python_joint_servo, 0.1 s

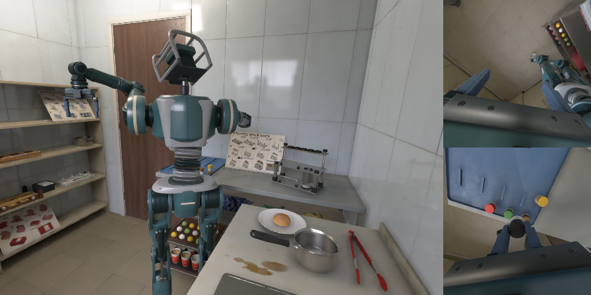R joints 79 38 -84 114 82 -92 78, 402 -119 190, 1 1 -100, -5 -100 -1, 31. L joints 110 0 58 122 55 104 48, 154 472 425, 0 0 -100, 0 -100 0, 110. Torso joints 478. Base. Camera -1030 92 519, 94 -25 -22, -25 -97 3
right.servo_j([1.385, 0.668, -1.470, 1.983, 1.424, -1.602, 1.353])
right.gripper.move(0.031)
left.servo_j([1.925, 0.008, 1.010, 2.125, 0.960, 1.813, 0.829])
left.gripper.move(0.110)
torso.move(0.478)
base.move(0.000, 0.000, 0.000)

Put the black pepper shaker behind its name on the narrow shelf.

right.servo_j([1.382, 0.850, -1.439, 2.119, 1.455, -1.619, 1.350])
right.gripper.move(0.001)
left.servo_j([1.925, 0.007, 1.010, 2.126, 0.961, 1.813, 0.829])
